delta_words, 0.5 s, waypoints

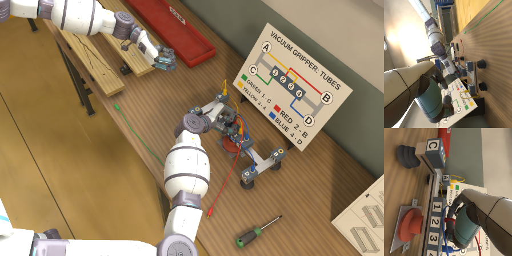R 176 1111 773, 83 55 -5, 13 -11 99, 0, tips 22 46 132, 28 72 135, 9 56 78. L -60 996 1001, 90 42 11, -17 11 98, 9, tips 24 -37 133, 26 -79 135, 9 -55 93. Camera 1229, 0 83 56, 100 0 0

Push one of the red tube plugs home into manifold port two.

R left 1 down 11 near 3 tipaway 0t505514493i502486492m500500500 L right 1 close 1t500500500i500500500m500500500
